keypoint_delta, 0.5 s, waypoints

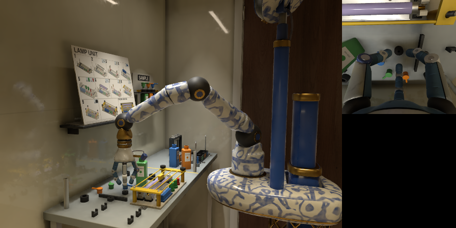R -189 377 1091, 1 100 0, -79 0 -62, 37, tips 0 -26 147, 23 13 147, -23 13 146. Base. Camera 430, 0 8 100, 100 0 0

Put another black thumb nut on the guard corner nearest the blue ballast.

R500539500502500506496499498t500500500i500500500m499500500 B500500500
